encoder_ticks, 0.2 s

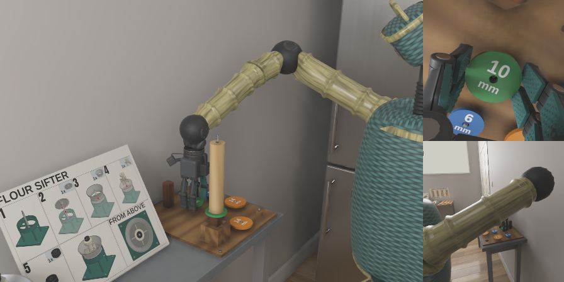R joints 115 4 69 97 -66 -70 78, 630 228 867, 0 0 -100, 9 -100 0, 58. Torso joints 492. Camera -184 1443 1602, 49 -80 -35, -85 -53 1
3356,2092,2836,3148,1297,1253,2941,58,492

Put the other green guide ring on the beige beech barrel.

3380,2097,2864,3141,1324,1219,2934,49,491
